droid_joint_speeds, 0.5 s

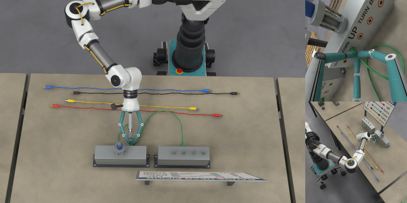R joints 109 69 -103 109 -128 48 55, 720 -311 59, 77 2 -64, -64 -2 -77, 3, tips 0 -4 196, 6 8 198, -7 7 199. Torso joints 221. Base. Camera 1305 -238 1703, -43 1 -90, -2 100 2

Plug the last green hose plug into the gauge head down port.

[0.00, 0.00, 0.01, 0.00, -0.01, 0.00, 0.00, 0.96, 0.000, 0.000, 0.000, 0.000, 0.000, 0.000, 0.000, 0.000, 0.000, 0.000, 0.000, 0.000, 0.000]
